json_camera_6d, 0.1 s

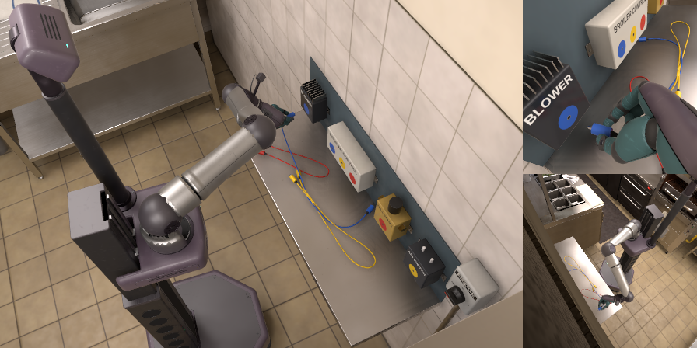R 101 -210 1822, 58 -4 81, 60 69 -40, 4, tips 16 33 124, 16 58 126, 6 45 63, -10 43 55, -22 42 50. Base. Camera 1541, -9 -54 -84
{"arm": {"position": [0.101, -0.210, 1.822], "rotation": [0.547, -0.723, -0.421, 0.604, 0.690, -0.399], "gripper": 0.004, "thumb": [0.016, 0.033, 0.124], "index": [0.016, 0.058, 0.126], "middle": [0.006, 0.045, 0.063], "ring": [-0.010, 0.043, 0.055], "little": [-0.022, 0.042, 0.050]}, "base": [0.000, 0.000, 0.000]}

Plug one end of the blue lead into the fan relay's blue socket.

{"arm": {"position": [0.112, -0.224, 1.832], "rotation": [0.598, -0.648, -0.471, 0.489, 0.761, -0.426], "gripper": 0.000, "thumb": [0.018, 0.044, 0.121], "index": [0.017, 0.046, 0.122], "middle": [0.006, 0.044, 0.063], "ring": [-0.011, 0.043, 0.056], "little": [-0.022, 0.042, 0.050]}, "base": [0.000, 0.000, 0.000]}
